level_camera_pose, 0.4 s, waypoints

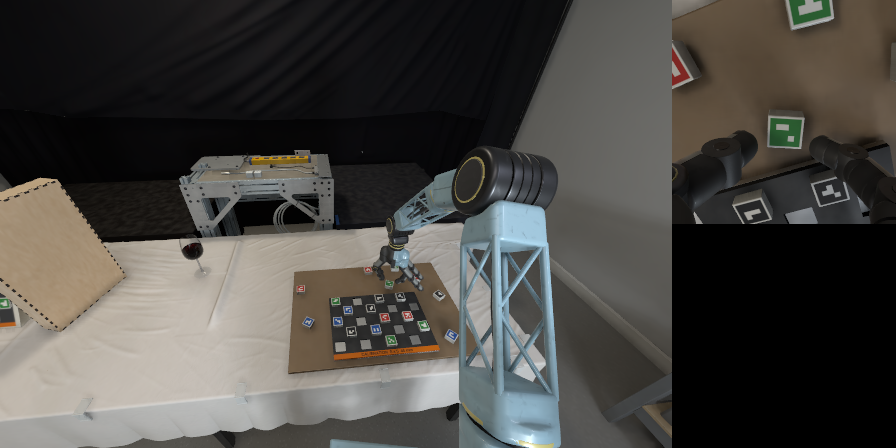R 230 779 704, 0 100 0, 96 0 -29, 42, tips 0 -34 175, 30 123 159, 0 32 178, -30 123 158. Base. Head 5 35. Camera 1584, 0 58 82, 100 0 0
R558695426500600500596500471042t500500500i500500500m500500500r500500500 B500500500 E500500

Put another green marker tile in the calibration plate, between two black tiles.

R558701426500600499596500470034t500504500i500502498m500495500r500502498
